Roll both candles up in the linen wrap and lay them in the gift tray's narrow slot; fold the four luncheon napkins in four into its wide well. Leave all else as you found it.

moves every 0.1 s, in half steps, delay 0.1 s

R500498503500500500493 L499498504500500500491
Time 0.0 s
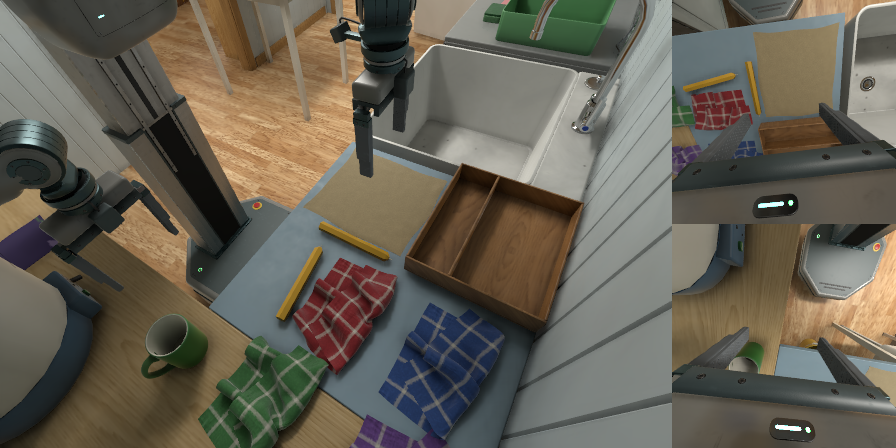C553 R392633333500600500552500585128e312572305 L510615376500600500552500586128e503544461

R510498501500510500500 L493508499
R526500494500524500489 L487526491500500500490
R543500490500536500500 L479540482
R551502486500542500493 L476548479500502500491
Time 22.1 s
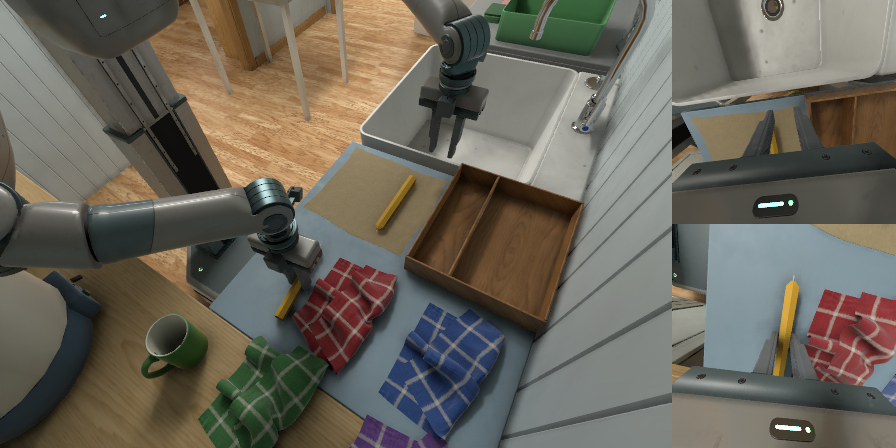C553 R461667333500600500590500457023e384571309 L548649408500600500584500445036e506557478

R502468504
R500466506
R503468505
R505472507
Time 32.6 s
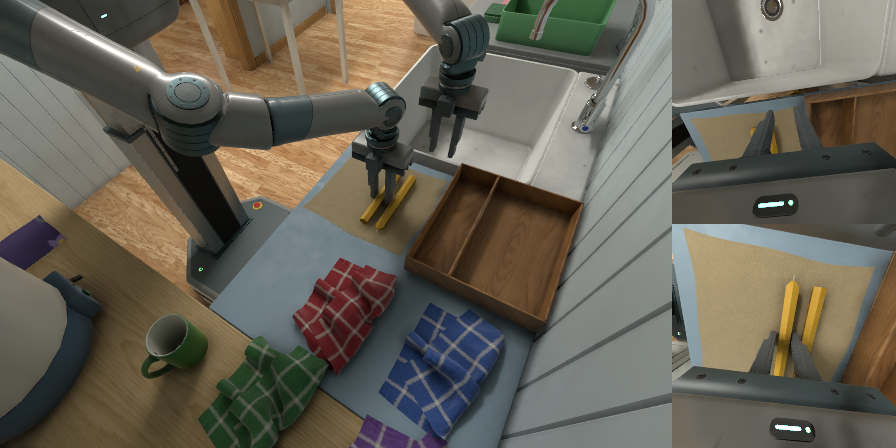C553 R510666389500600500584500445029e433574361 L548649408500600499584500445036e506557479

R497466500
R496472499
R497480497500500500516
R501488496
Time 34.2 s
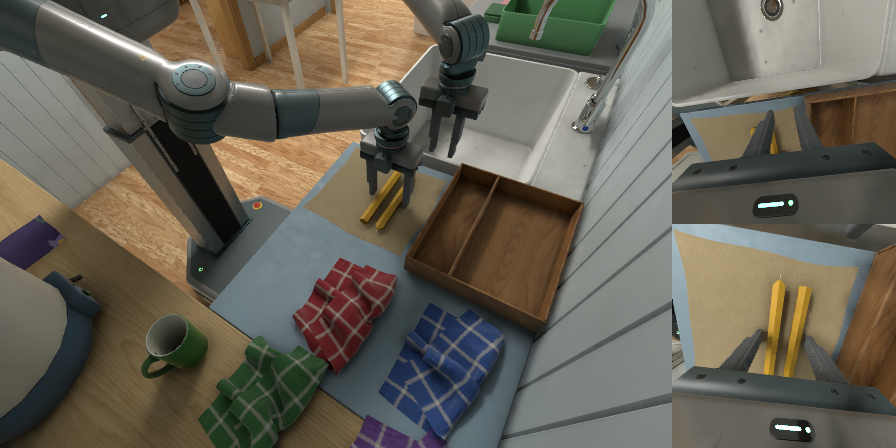C553 R515666387500600500584500445078e435573367 L548649408500600499584500445036e506557479

hold
hold
R496498499500500500494
hold
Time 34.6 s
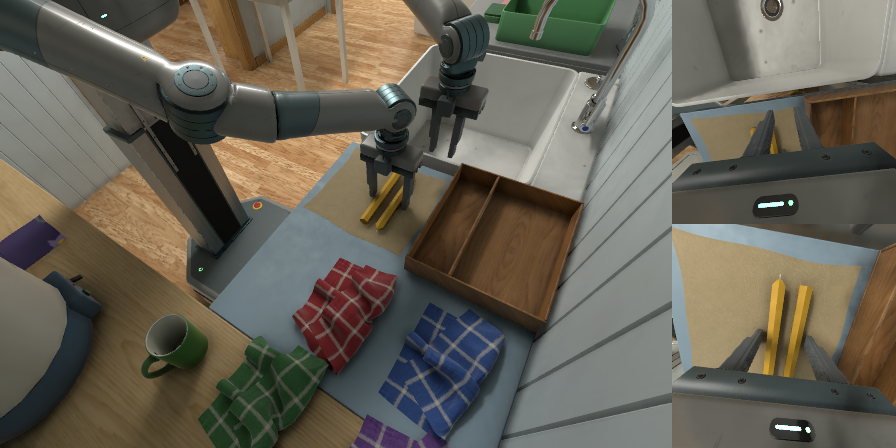C553 R515667387500600500584500445073e435573367 L548649408500600499584500445036e506557479

hold
hold
R496496502500500500495
hold
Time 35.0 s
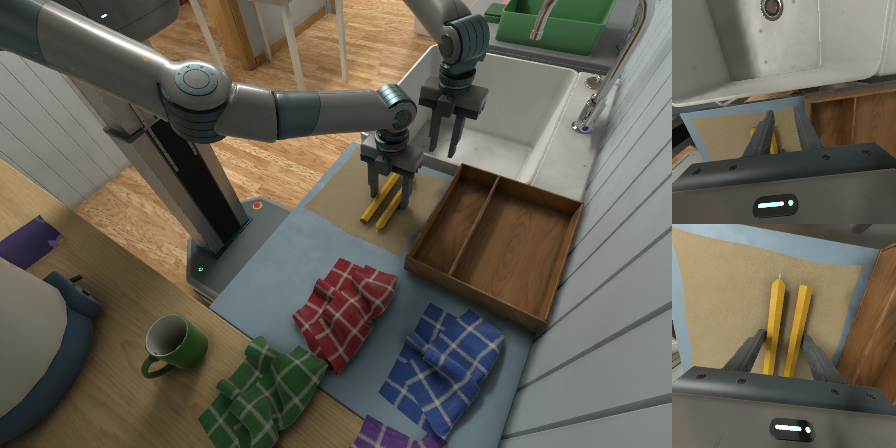C553 R515667387499600500584500445067e435573367 L548649408500600499584500445036e506557479

R496496499501500498495
hold
hold
hold
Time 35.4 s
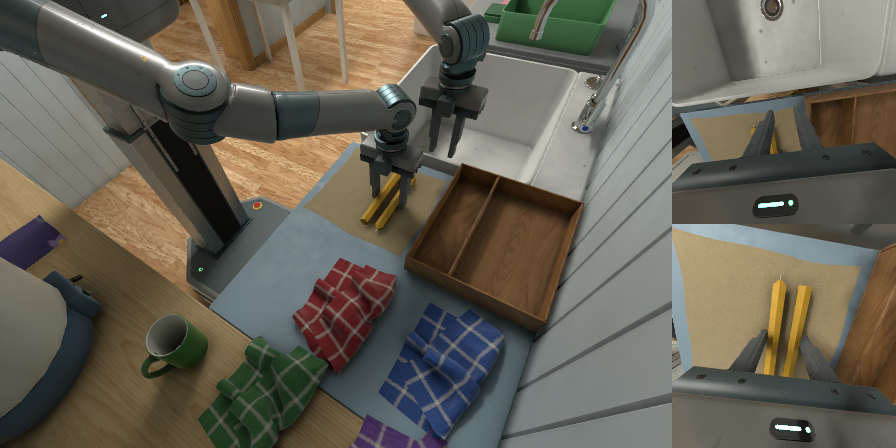C553 R515667387500600500584500445062e435573366 L548649408500600499584500445036e506557479

hold
R497498500498500499495
hold
R494498500500500500495
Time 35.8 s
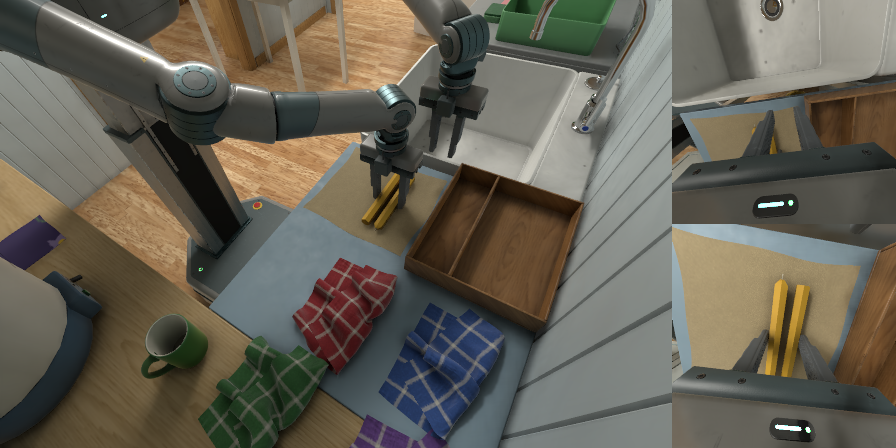C553 R515667387500600500584500445057e435573367 L548649408500600499584500445036e506557479

hold
R496496499500500500494
hold
hold
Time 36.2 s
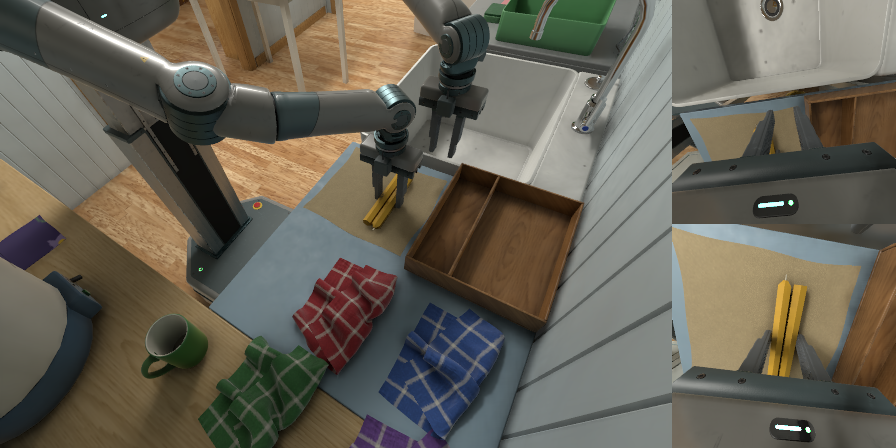C553 R515667387500600500584500445047e435573367 L548649408500600499584500445036e506557479

hold
hold
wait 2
R494498500500500500509
hold
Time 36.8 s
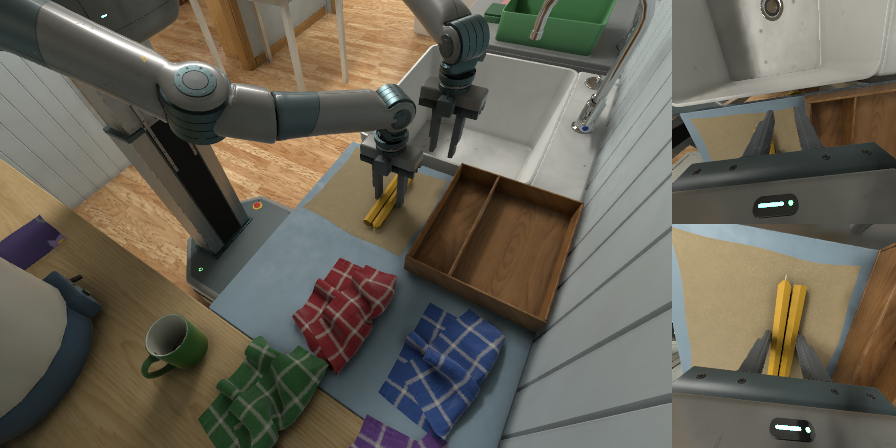C553 R515667387500600500584500445047e435573367 L548649408500600499584500445036e506557479

hold
hold
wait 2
R496484499
R496474499
